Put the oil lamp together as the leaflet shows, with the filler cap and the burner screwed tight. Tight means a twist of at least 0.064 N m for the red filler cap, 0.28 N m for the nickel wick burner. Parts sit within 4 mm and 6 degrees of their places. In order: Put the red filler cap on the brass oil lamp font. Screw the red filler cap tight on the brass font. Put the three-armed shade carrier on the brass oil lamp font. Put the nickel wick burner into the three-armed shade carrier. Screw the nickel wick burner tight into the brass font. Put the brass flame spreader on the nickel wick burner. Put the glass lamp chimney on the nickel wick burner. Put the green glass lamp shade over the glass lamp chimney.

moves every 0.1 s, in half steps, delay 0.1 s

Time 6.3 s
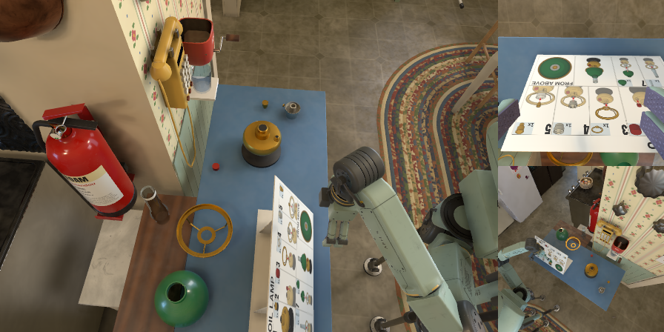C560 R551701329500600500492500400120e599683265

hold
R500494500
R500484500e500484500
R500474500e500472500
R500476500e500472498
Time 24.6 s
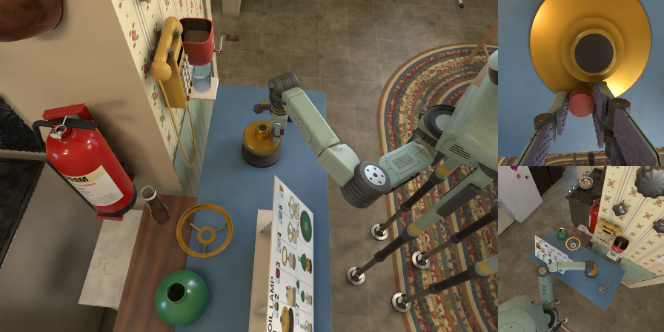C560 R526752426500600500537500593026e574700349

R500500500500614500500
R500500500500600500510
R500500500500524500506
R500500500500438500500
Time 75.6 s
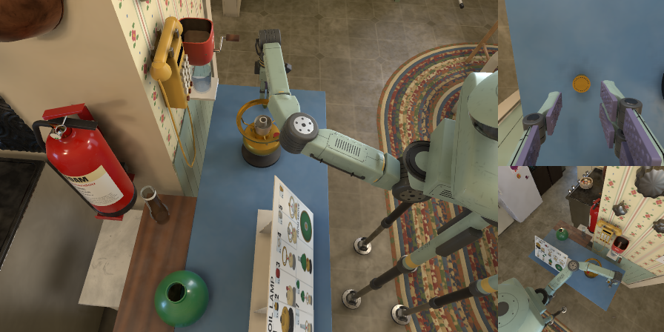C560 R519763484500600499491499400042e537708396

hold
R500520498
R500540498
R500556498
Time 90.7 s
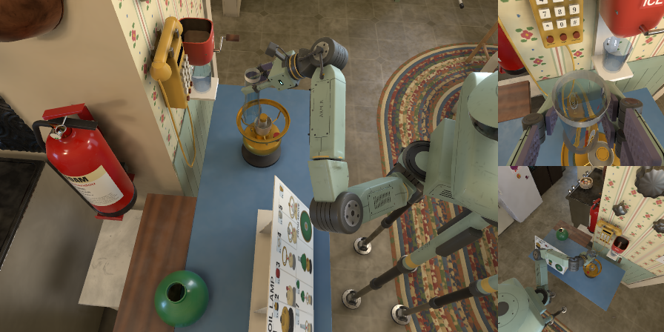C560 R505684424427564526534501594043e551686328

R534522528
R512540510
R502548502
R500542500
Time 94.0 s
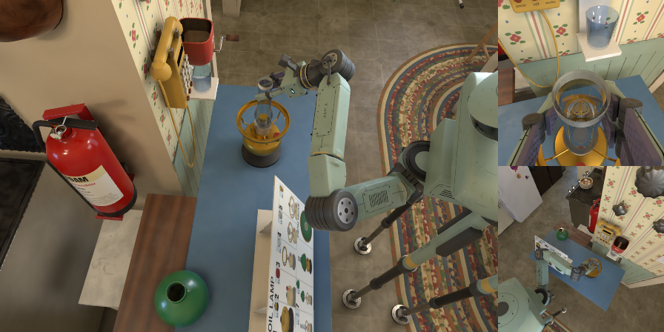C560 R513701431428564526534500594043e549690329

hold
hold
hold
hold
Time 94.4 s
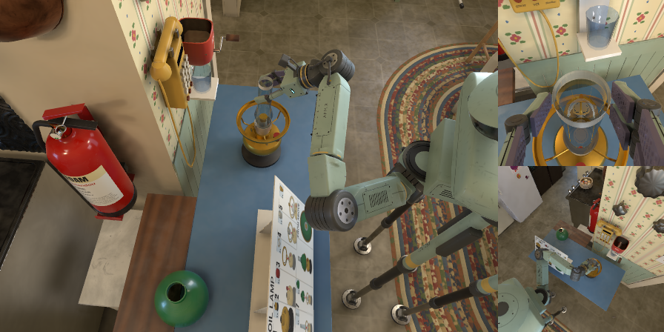C560 R513701431428564526534500594066e549690329

R502498498
R517488495
R535472488498500500514
R552456480
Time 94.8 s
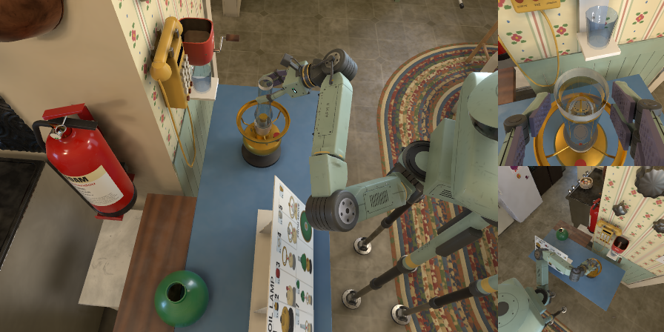C560 R517698429428564526534500594066e550688328

R561446474500498500500
R553452462504490501500
R535466449508480501500
R509490426510472502500
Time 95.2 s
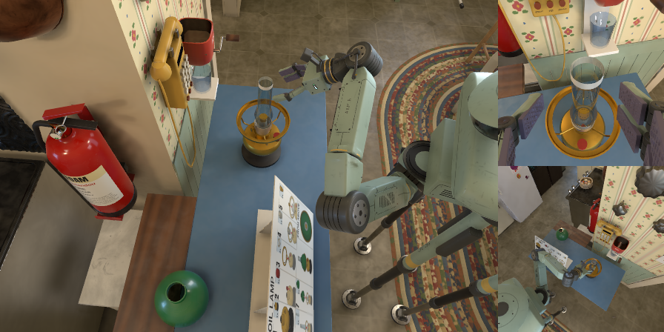C560 R527688421426563523528498596080e556683325

R483510408508470499500
R465526397507468497500e525538437
R458534402505470497500e522542443
R451538406503468496500e527534448
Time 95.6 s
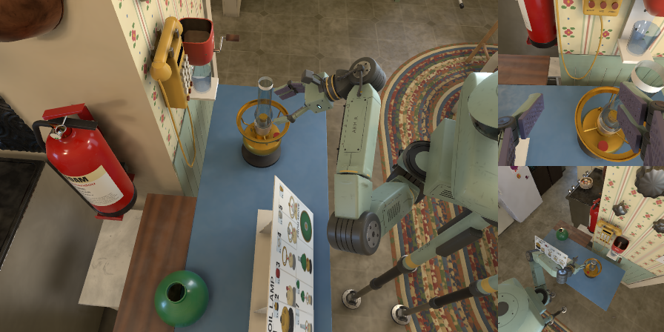C560 R523691404423563512509492599080e560687316

R447542408503466496500e552508446
R446542412501466496500e552494458
R444542411499462494500
R441544415499460494500
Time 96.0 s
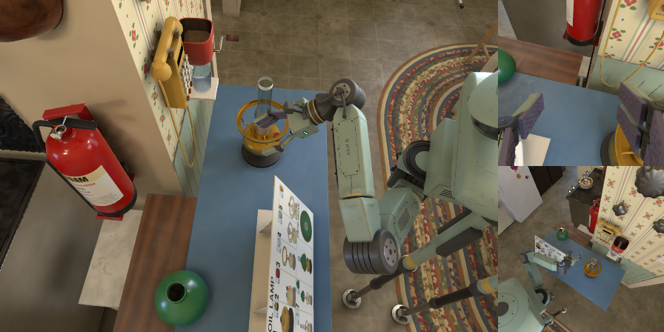C560 R512700385424565494485491598080e569691305

R439546417497458493500
R439546417497458493500
R439546419497458493500
R439546419497458495500
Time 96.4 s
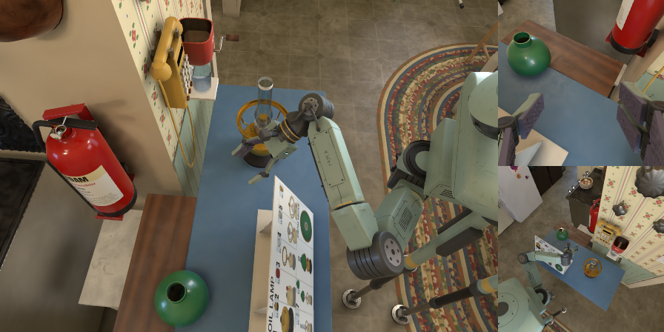C560 R497711365435569469452494588080e570692303

R437546420495458495500
R437546420495460495500
R436544422495464495500
R435544420496466497500
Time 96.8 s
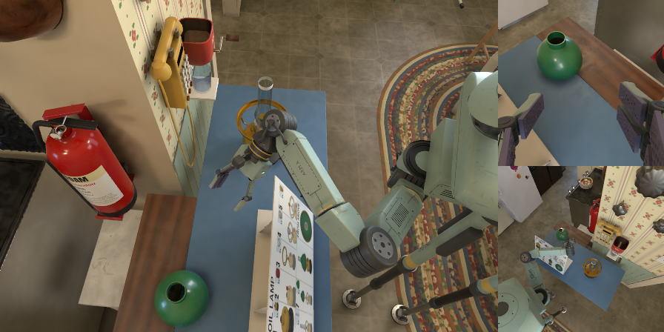C560 R484721348449570450429499571080e566693306

R435544420498470500500
R436544422498474500500
R437544420498476500500
R436544422498476500500
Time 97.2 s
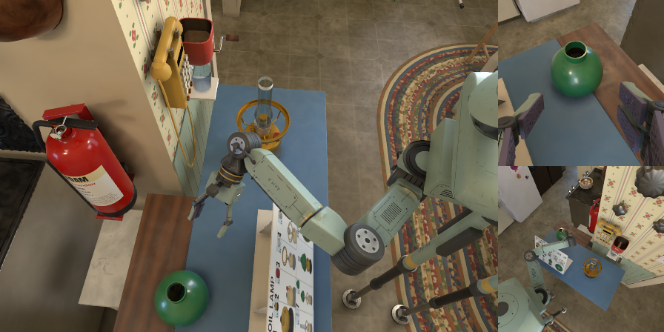C560 R472729333461570441417501556080e562696308

R436544422500478502500
R441542427500480502500
R451540431500482502500
R462534447502484502500
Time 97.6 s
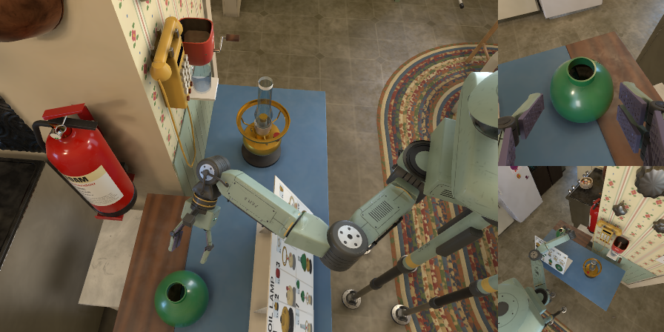C560 R458739316472570435408501540080e555703313

R476528463502486502500
R487516482
hold
hold
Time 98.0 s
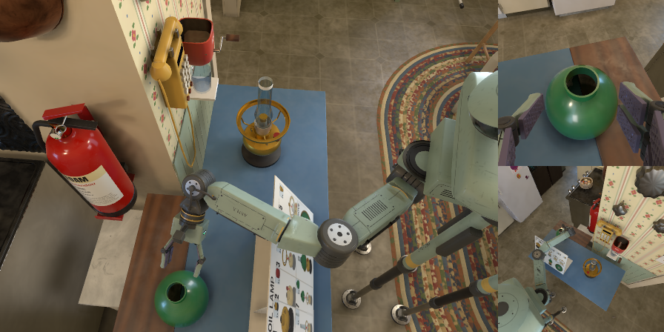C560 R455743310476571434406500534080e552706314

hold
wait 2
R499500504
hold
hold
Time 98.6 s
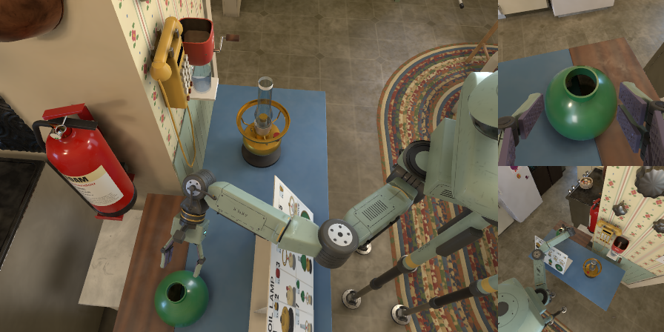C560 R455743311476571434406500535080e552706314

hold
hold
Re503480505
Re506454513
Re507442519
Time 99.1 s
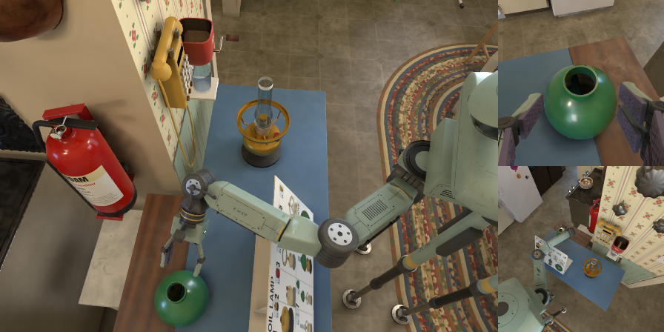C560 R455743311476571433406500535080e553702316

Re508440524
Re508444526
Re507444530
Re505450531
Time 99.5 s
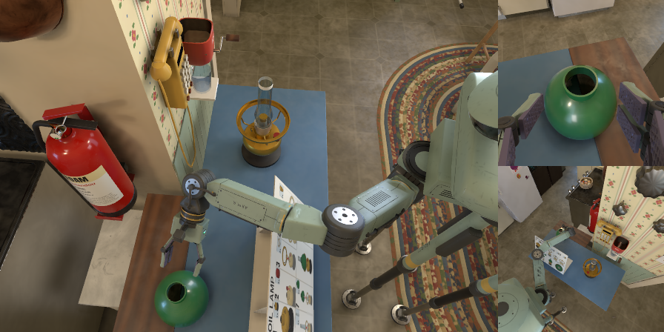C560 R455743311476570433406500534080e554690321

hold
hold
hold
hold
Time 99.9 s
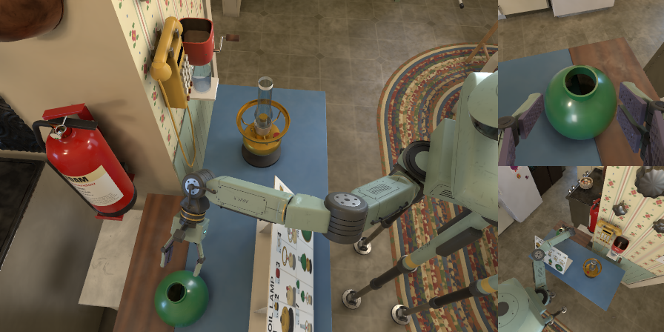C560 R455743311476571433406500535080e555686323

R494512487
R489526472e493534481
R486538461e491556468
R487542459e493554472
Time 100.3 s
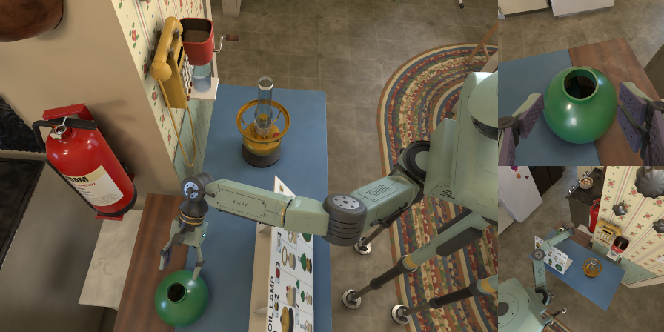C560 R454747307476571434406500534080e554692320

R487540459
R488538463
R489530470
R492526476
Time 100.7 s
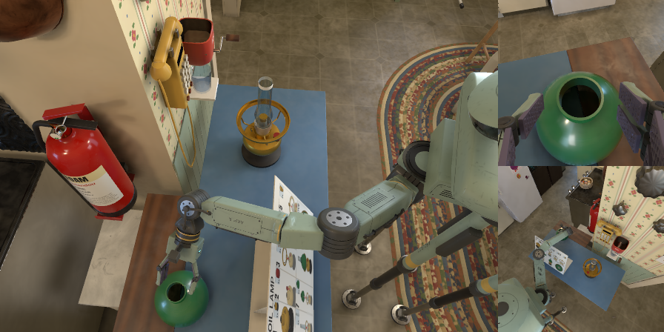C560 R451755299476571434406500534080e552699318

R494514487
hold
hold
R500500500500500500467
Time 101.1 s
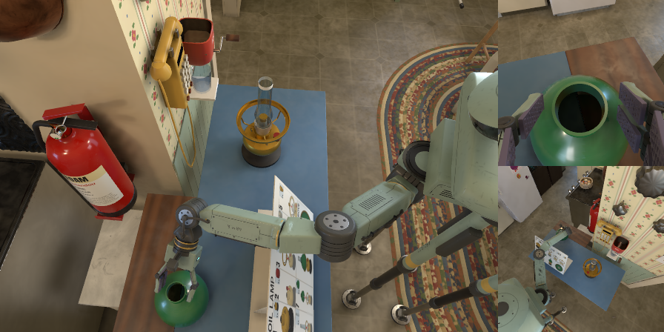C560 R450758297476571434406500535080e552701317

R500500500
hold
hold
hold
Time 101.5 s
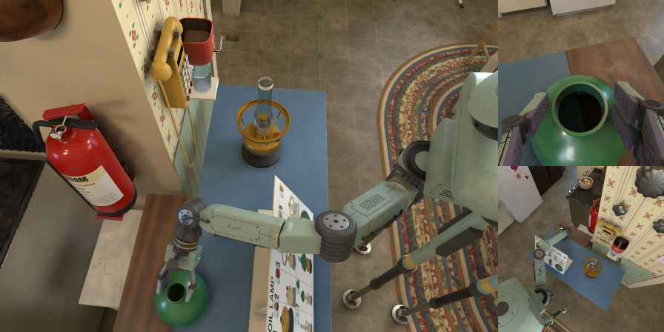C560 R450758297476571434406500535061e552701317

hold
R500500500
hold
hold
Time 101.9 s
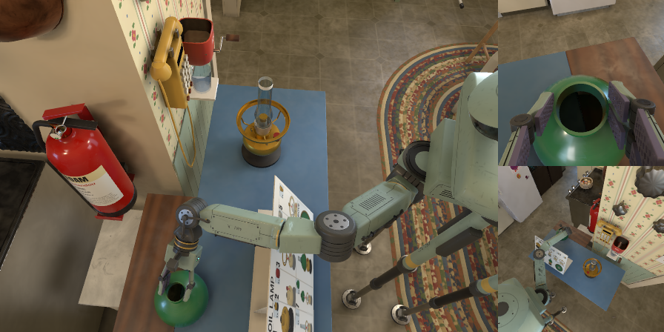C560 R450757297476571434406500534058e552701317

hold
R500476500
R500448502500502500500
R503420509500512502500e525468486
